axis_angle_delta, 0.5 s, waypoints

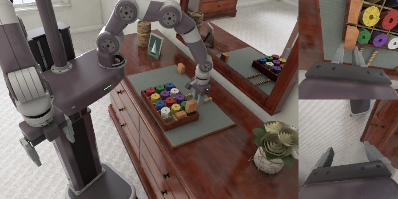R 318 -261 361, 0 0 -100, 0 100 0, 94. L 399 439 129, 1 1 -100, -91 42 0, 28. Base. Camera 761 -384 877, -48 58 -65, 76 65 2

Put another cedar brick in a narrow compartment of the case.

right position: 0.1 -0.1 -0.1
left position: -0.1 0.0 -1.1; rotation: 0.97 -0.20 -0.13 0.5; gripper: 2.2
base: 0.0 0.0 0.0
